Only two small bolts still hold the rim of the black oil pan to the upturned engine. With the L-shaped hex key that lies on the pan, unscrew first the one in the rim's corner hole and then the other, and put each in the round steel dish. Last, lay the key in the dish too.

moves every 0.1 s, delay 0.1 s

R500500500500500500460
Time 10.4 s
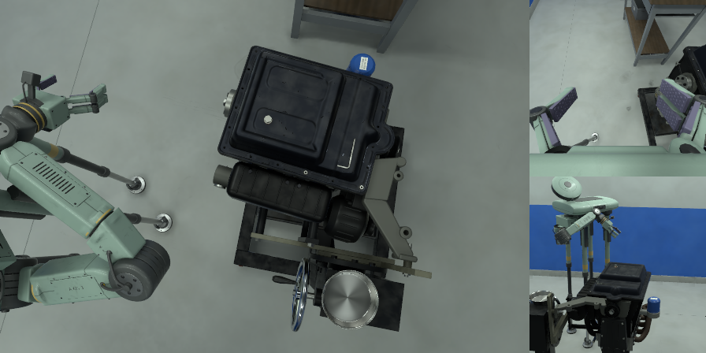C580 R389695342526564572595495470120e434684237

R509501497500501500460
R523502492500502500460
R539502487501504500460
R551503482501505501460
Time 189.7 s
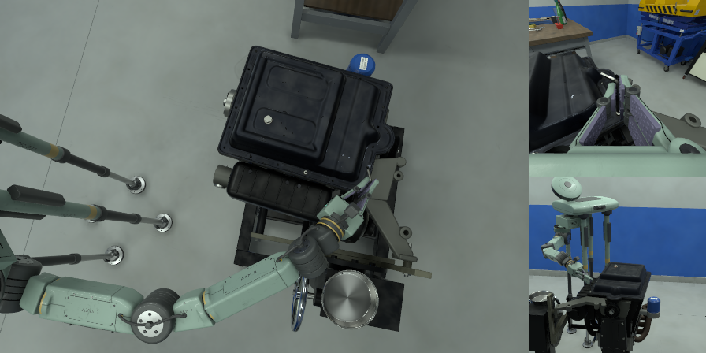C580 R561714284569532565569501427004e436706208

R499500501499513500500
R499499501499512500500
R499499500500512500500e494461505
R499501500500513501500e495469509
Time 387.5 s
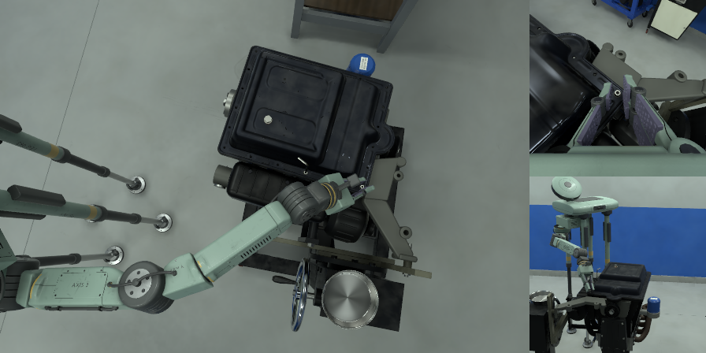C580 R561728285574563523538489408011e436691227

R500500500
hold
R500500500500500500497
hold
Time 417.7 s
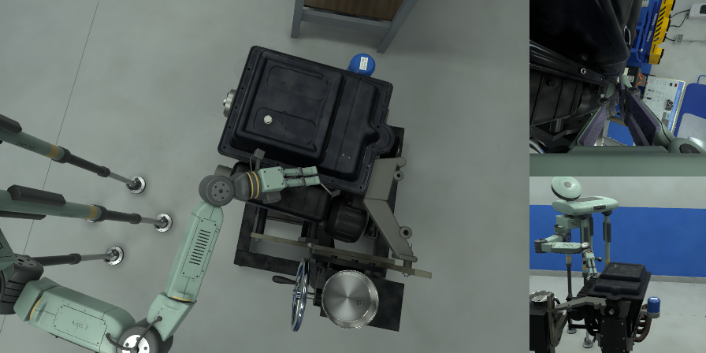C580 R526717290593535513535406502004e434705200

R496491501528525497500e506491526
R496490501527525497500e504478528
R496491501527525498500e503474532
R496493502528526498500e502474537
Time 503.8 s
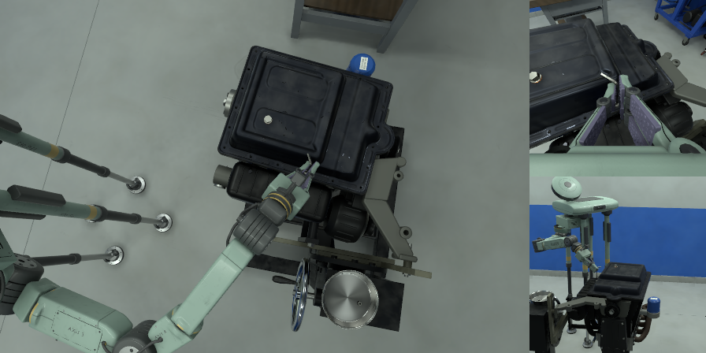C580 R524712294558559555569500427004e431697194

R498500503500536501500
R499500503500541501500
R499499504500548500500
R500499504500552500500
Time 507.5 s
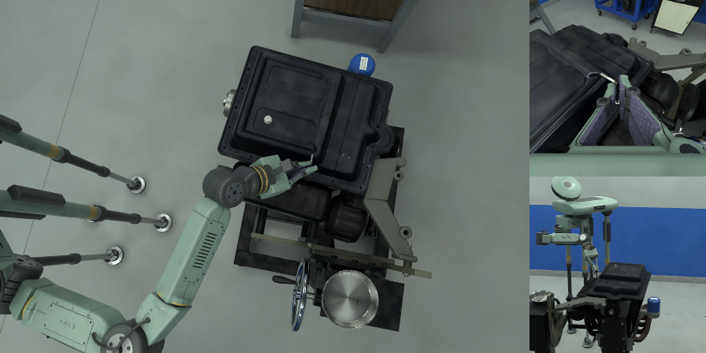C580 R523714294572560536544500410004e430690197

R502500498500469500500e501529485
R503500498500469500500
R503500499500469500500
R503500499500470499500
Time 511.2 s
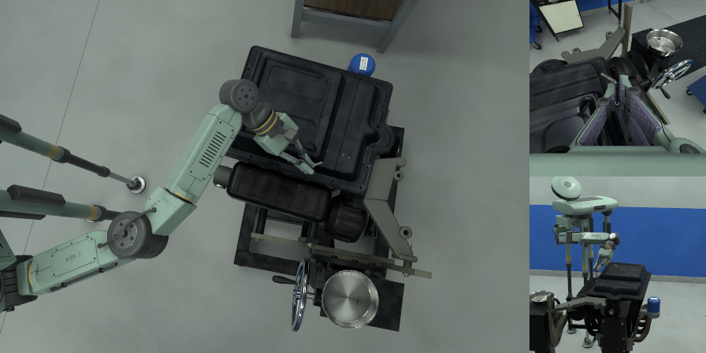C580 R523713297563560451439500421004e431687254

R500504500
R500503500
R500501500500496500500
R499501499500491500500
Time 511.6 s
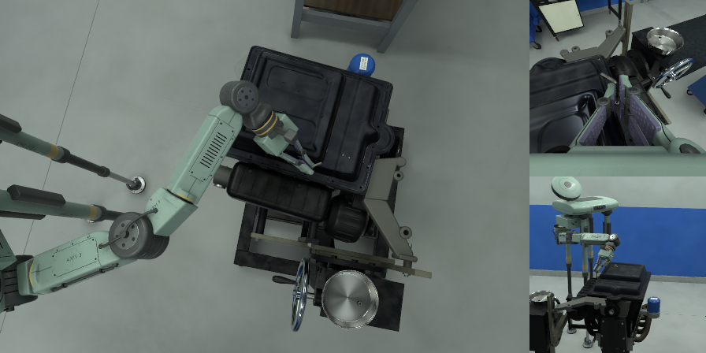C580 R523714297564560451439500421004e432687252

R500501498500484501500
R500500498500478501500
R500501498500473501500
R500501497500470500500
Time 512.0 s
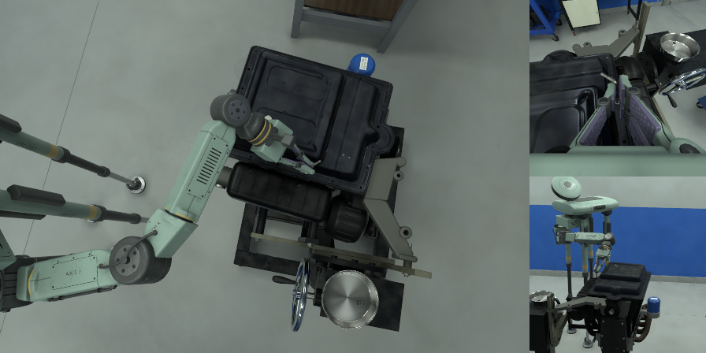C580 R523714296574560470463500407004e434684232

R500500497500470500500
R500500498499470501500
R501501498499470501500
R501501498500469501500
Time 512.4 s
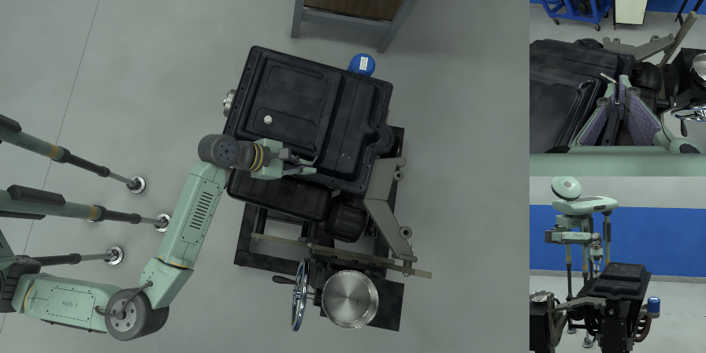C580 R523714295580560505506500400004e433685209

R501501498500469500500
R501501498500469500500
R502501498500469500500
R503500498500470500500
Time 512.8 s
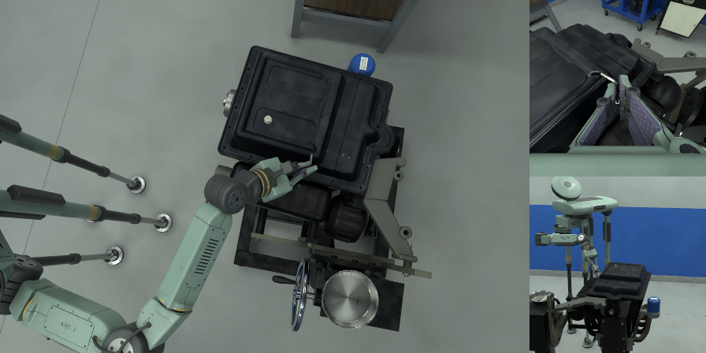C580 R523714294569560540550500413004e430693195

R503500499500470500500
R503500499500470500500
R503500499500470499500
R503500499500470499500
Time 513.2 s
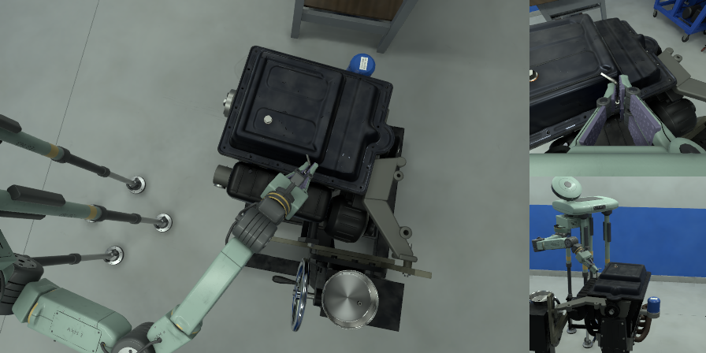C580 R524714293544560566583501444004e432703197

R503500500500471499500
R503500500501474499500
R502500500501479499500
R501500501500485499500
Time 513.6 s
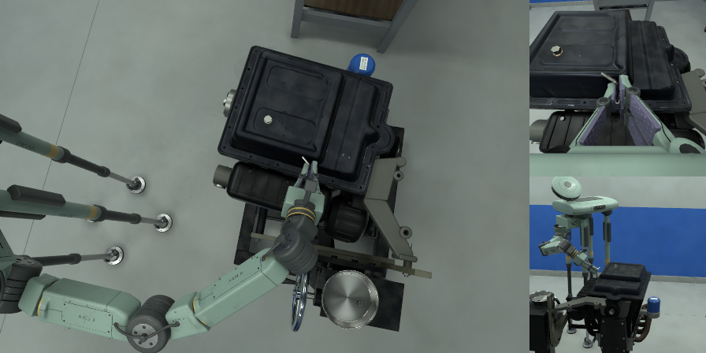C580 R525714293514559579598502481004e437704213

R501496501499492499500
R500492501499499499500
R500492500500508499500
R500496499500516500500
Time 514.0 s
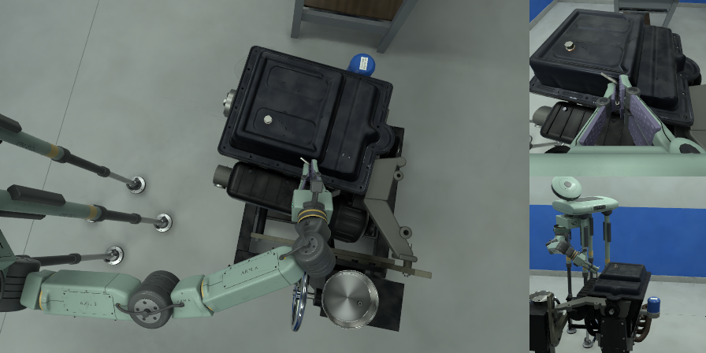C580 R525712293508560580599501489004e437702216

R499499499500524500500
R498499501500530500500
R496499501500533500500
R496499501500534500500
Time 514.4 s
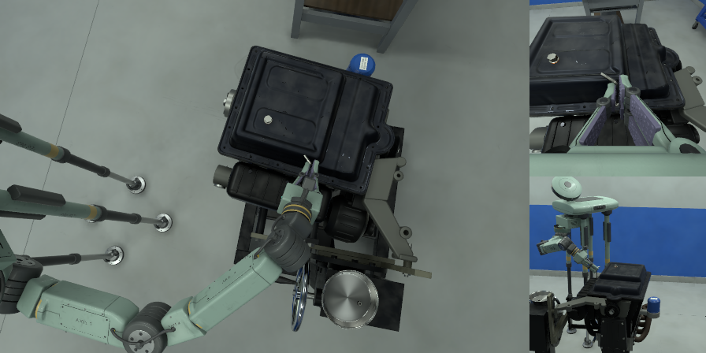C580 R525711293537560571588500453004e432701197

R497501502500533500500
R497501503500533500500e494469503
R497500502500535501500e503486517
R498500502500540501500e509490533
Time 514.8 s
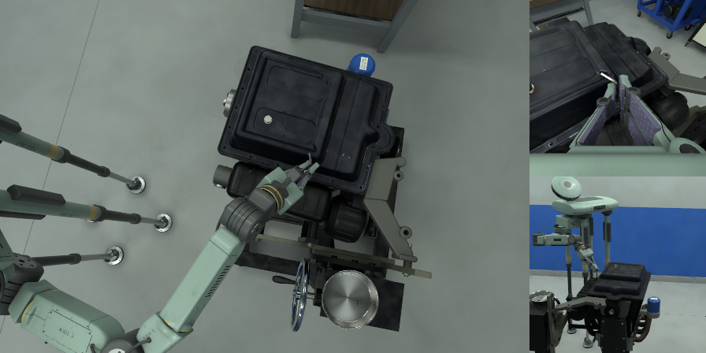C580 R523712294566560545557500418004e430689196

R500500503500547500500
R500499504500551500500
R500498504500552500500
R499498504499550500500
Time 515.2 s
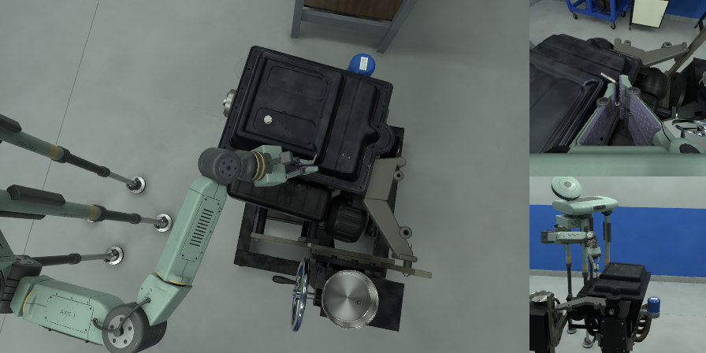C580 R524712295580560495493501400004e434683224

R499499503499542500500
R498501503499531500500
R498502501500518500500
R498502500500509500500
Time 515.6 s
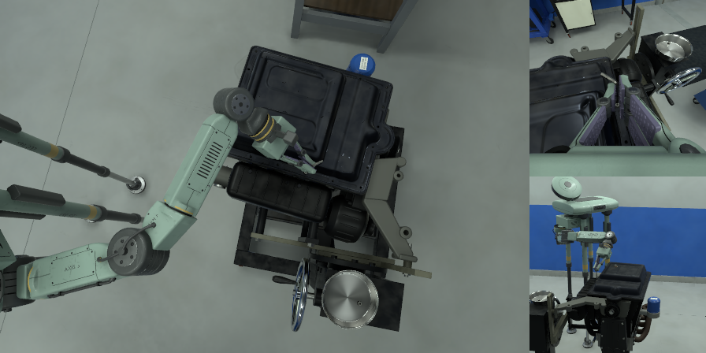C580 R524711297566560454443500418004e432686253

hold
hold
R500501501
hold
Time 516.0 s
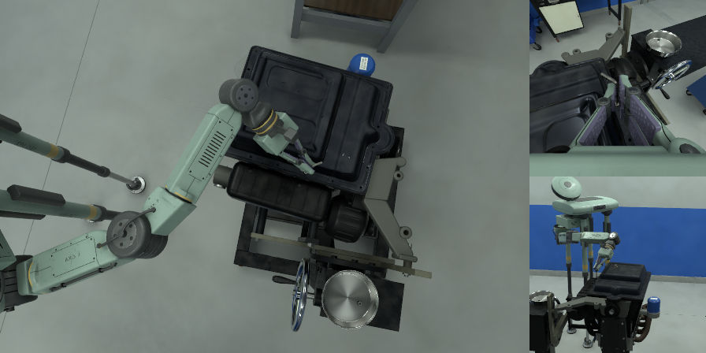C580 R523712296564560451439500421004e431686255

hold
hold
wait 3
R500502500
R500504500
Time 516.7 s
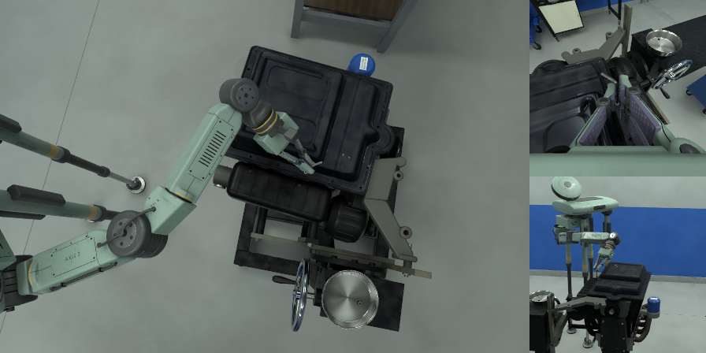C580 R523712297563560451439500421004e431686255

R500505500
R500505500
R500504500
R500504500500500501500
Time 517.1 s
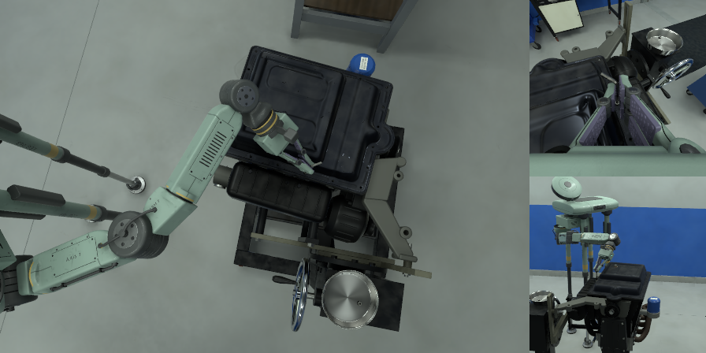C580 R523714297563560451439500421004e431687254

hold
hold
R500501500500496500500
R500501499500490501500
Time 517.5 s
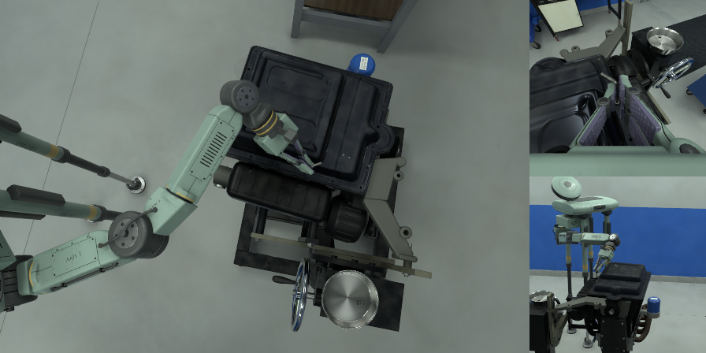C580 R523714297564560451439500421004e432687253

R500500498501484501500
R500500498501478501500
R500501498500474500500
R500501498500471500500
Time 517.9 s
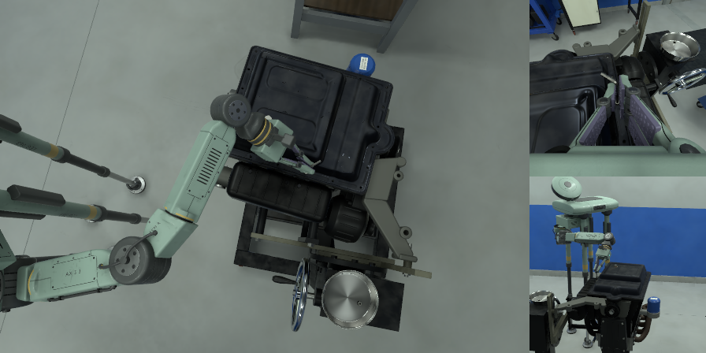C580 R523714296574560470462500407004e434684233

R500500498500469500500
R501500497500469501500
R501501498500469501500
R501501498500469500500
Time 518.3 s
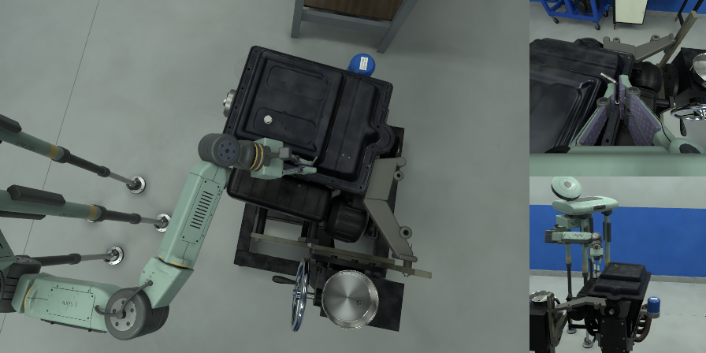C580 R523714295579561505506500400004e433685209

R501501498500469500500
R502501498500469500500
R502501498500470500500
R502500499500470500500
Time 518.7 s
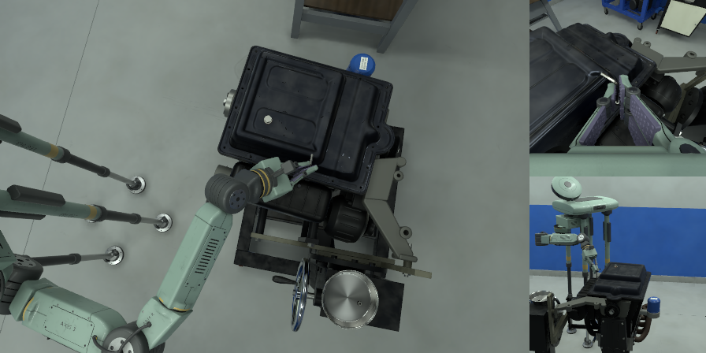C580 R523714294569560540550500413004e430693195

R503500499500469500500
R503500499500469500500
R503500499500470499500
R503500500500469499500
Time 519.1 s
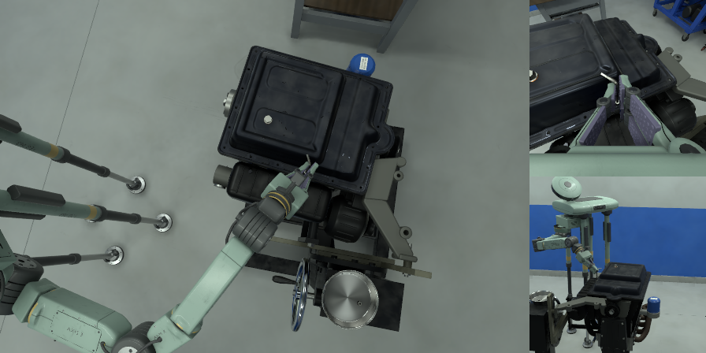C580 R524714294544561566582501443004e433703197

R503500500500471499500
R503500500500474499500
R502500501500479498500
R501500501500485498500
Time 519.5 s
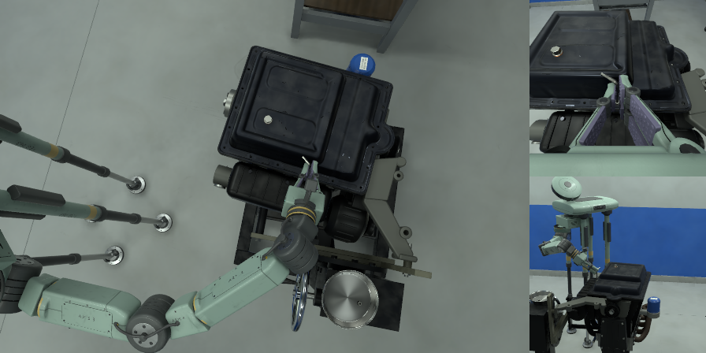C580 R525714293514560579598502481004e437703214

R500496501500492499500
R500492501
R500491500499508499500
R500495500499516500500
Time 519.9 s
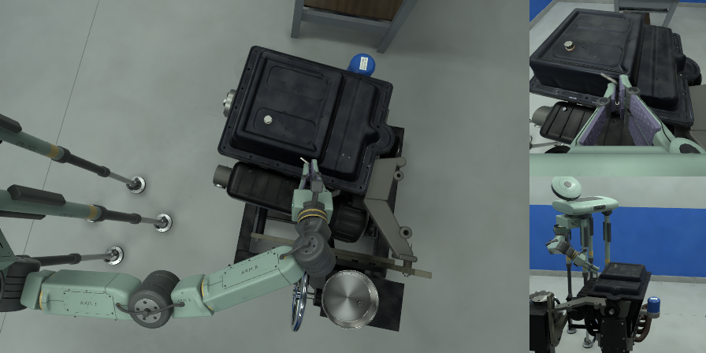C580 R525712294508560580600501490004e437701217

R499499499500523500500
R498499500500529500500
R496499501500533500500
R496500501500534500500
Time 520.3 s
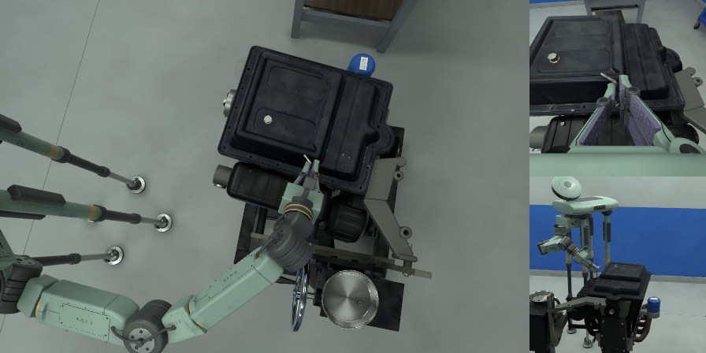C580 R525711294536561571589500454004e433701198

R496501502500533500500
R497501502500533500500e494470501
R497500502500534501500e502487514
R499501502500540501500e508491531
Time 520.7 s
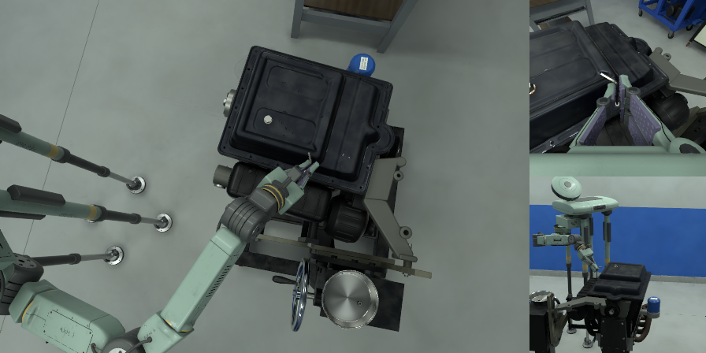C580 R524712294565561545557500418004e430690197

R500500503500546500500
R499498504500551499500
R500498503500552500500
R500499503499550500500
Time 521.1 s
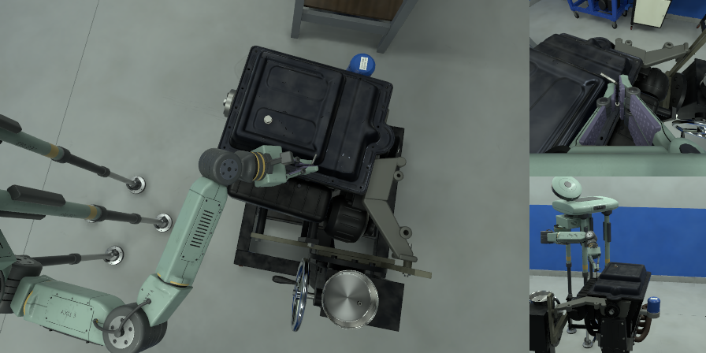C580 R523712295580560496495500400004e434683222

R499499504499543500500
R497500503499531500500
R498502501500519500500
R499503500500510500500
